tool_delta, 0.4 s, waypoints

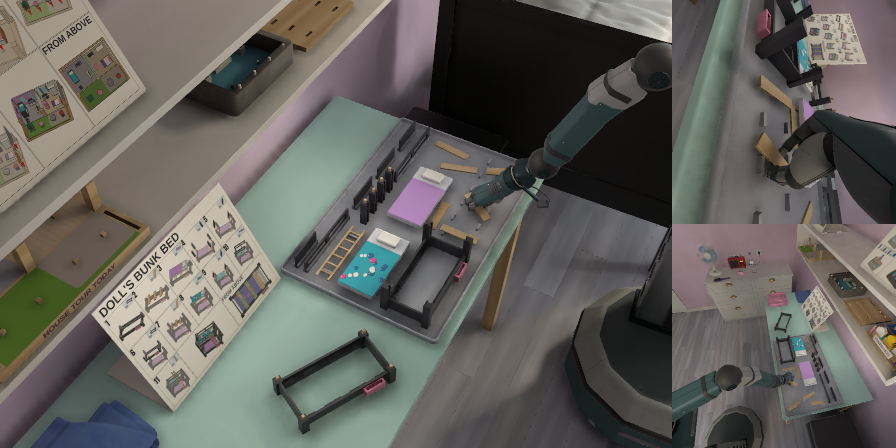R 359 1486 1370, -12 90 42, -96 0 -29, 9, tips 15 30 125, 15 64 126, 6 44 74. Base. Camera 1508, -1 75 66, 100 1 0

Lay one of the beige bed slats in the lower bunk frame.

R492500483500500500491t501512496i502489496m500500495 B500500500
